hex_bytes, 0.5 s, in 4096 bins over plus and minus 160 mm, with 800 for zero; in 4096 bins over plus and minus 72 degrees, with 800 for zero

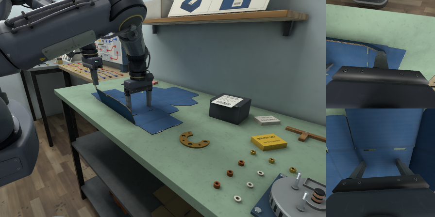R -100 300 752, 0 100 0, -75 0 -67, 89. L -320 228 880, 4 100 3, -68 0 74, 0. Base. Camera 315, 0 38 93, 100 0 0

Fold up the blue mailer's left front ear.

7FE7F78068008008002E933898798E808858802FF5802801800
